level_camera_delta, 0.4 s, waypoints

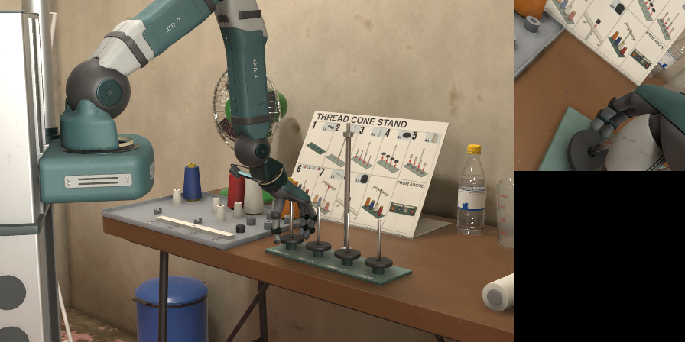R 77 452 1615, 0 100 1, 84 -1 54, 57, tips 15 7 124, 24 79 125, 7 80 125. Base. Camera 1233, 0 19 98, 100 0 0

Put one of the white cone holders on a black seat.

R499493502500499500501t500503500i500505500m500503500 B500500500
